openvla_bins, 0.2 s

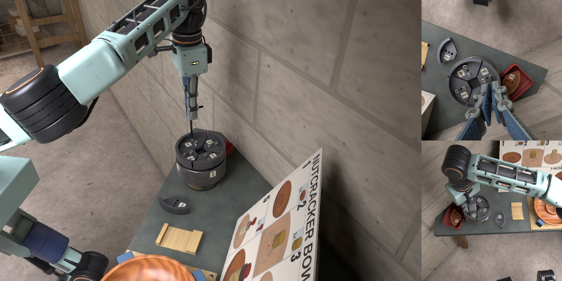R -48 -73 864, 1 78 63, -34 -59 74, 4. Base. Camera 674, -1 -78 -62

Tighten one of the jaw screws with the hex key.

128 129 128 128 127 127 0 128 128 128
